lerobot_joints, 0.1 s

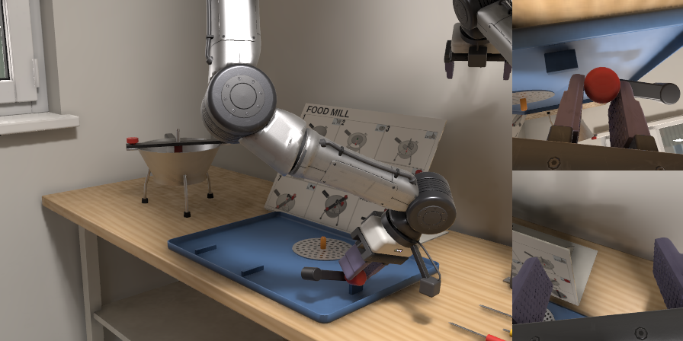R joints -2 16 -34 138 -15 -90 34, 385 -132 377, 72 -1 -70, -1 -100 0, 94. L joints -23 -4 -58 75 -46 -102 -61, 41 25 63, 12 65 -75, -81 51 31, 26. Torso joints 775. Base. Camera -881 -168 447, 90 37 -23, 37 -93 0
{"right_j1.pos": -1.8, "right_j2.pos": 15.6, "right_j3.pos": -33.6, "right_j4.pos": 138.0, "right_j5.pos": -15.3, "right_j6.pos": -90.3, "right_j7.pos": 34.0, "right_grip.pos": 100, "left_j1.pos": -23.0, "left_j2.pos": -4.0, "left_j3.pos": -58.3, "left_j4.pos": 75.1, "left_j5.pos": -46.3, "left_j6.pos": -102.0, "left_j7.pos": -60.9, "left_grip.pos": 27, "t1.pos": 774.6, "forward.pos": 0.0, "left.pos": 0.0, "turn_left.pos": 0.0}

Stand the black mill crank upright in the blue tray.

{"right_j1.pos": -1.8, "right_j2.pos": 15.6, "right_j3.pos": -33.6, "right_j4.pos": 138.0, "right_j5.pos": -15.3, "right_j6.pos": -90.3, "right_j7.pos": 34.0, "right_grip.pos": 100, "left_j1.pos": -22.6, "left_j2.pos": -3.1, "left_j3.pos": -57.4, "left_j4.pos": 78.5, "left_j5.pos": -40.9, "left_j6.pos": -102.7, "left_j7.pos": -70.6, "left_grip.pos": 0, "t1.pos": 774.6, "forward.pos": 0.0, "left.pos": 0.0, "turn_left.pos": 0.0}
